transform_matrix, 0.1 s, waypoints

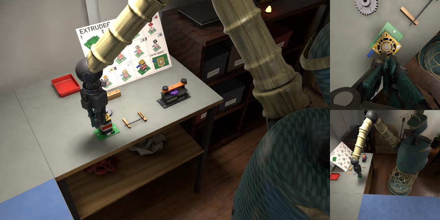R 716 -247 102, 0 0 -100, -95 32 0, 5. Base. Camera 293 447 895, 17 -71 -68, -97 -26 2
matrix: -0.321 -0.947 0.001 0.716 -0.947 0.321 0.002 -0.247 -0.002 0.000 -1.000 0.102; gripper: 0.005
base: 0.000 0.000 0.000

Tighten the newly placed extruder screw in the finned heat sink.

matrix: -0.930 -0.367 0.004 0.726 -0.367 0.930 -0.009 -0.255 -0.001 -0.010 -1.000 0.100; gripper: 0.000
